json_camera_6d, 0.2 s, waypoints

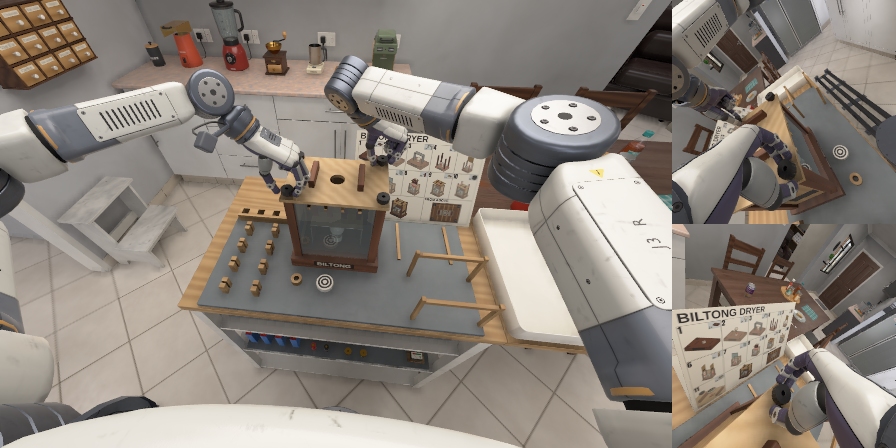R 118 -164 638, 0 64 77, 94 -25 21, 30, tips 15 23 124, 24 69 126, 7 69 125, -10 43 56, -22 42 51. L -112 -78 564, 0 65 76, -100 -1 1, 29, tips 15 -25 124, 24 -68 126, 6 -69 125, -10 -43 56, -22 -41 52. Base. Head 6 50. Camera 691, 0 -65 -76
{"right": {"position": [0.118, -0.164, 0.638], "rotation": [-0.329, -0.722, 0.609, 0.944, -0.253, 0.209], "gripper": 0.030, "thumb": [0.015, 0.023, 0.124], "index": [0.024, 0.069, 0.126], "middle": [0.007, 0.069, 0.125], "ring": [-0.010, 0.043, 0.056], "little": [-0.022, 0.042, 0.051]}, "left": {"position": [-0.112, -0.078, 0.564], "rotation": [-0.011, 0.760, -0.650, -1.000, -0.010, 0.005], "gripper": 0.029, "thumb": [0.015, -0.025, 0.124], "index": [0.024, -0.068, 0.126], "middle": [0.006, -0.069, 0.125], "ring": [-0.010, -0.043, 0.056], "little": [-0.022, -0.041, 0.052]}, "base": [0.000, 0.000, 0.000], "head": [0.107, 0.867]}

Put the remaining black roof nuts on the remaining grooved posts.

{"right": {"position": [0.119, -0.165, 0.636], "rotation": [-0.684, -0.558, 0.469, 0.729, -0.525, 0.439], "gripper": 0.034, "thumb": [0.015, 0.022, 0.124], "index": [0.024, 0.071, 0.126], "middle": [0.007, 0.071, 0.125], "ring": [-0.010, 0.041, 0.063], "little": [-0.021, 0.040, 0.057]}, "left": {"position": [-0.111, -0.078, 0.563], "rotation": [0.389, 0.700, -0.599, -0.921, 0.295, -0.253], "gripper": 0.034, "thumb": [0.015, -0.022, 0.124], "index": [0.024, -0.072, 0.126], "middle": [0.006, -0.072, 0.125], "ring": [-0.010, -0.041, 0.062], "little": [-0.022, -0.039, 0.057]}, "base": [0.000, 0.000, 0.000], "head": [0.108, 0.867]}
